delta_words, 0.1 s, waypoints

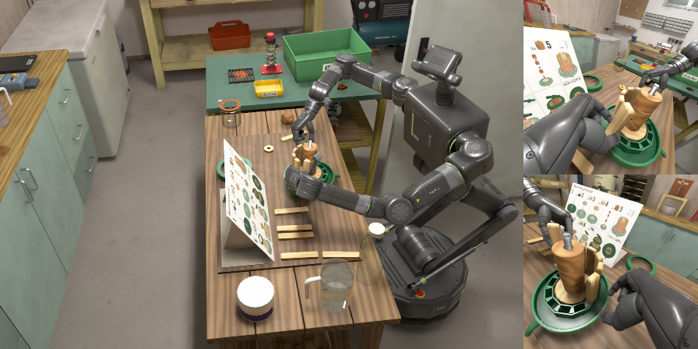R 133 1159 1501, 15 91 -39, -93 -1 -37, 16, tips 15 25 125, 16 70 126, 6 43 74, -10 40 66, -21 39 60. L 117 1138 1292, 43 65 63, 83 0 -56, 9, tips 15 -30 124, 15 -64 125, 7 -44 64, -10 -42 58, -21 -40 53. Base. Camera 1286, -2 66 75, 100 4 0

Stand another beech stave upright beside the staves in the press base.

R right 0 tipaway 0 open 1t500500500i500500500m500500500r500500500l500499500 L right 6 up 7 away 16 tipaway 10 ccw 7 tipright 6 close 9t501493498i501508498m500500500r500500500l501500500 B500500500
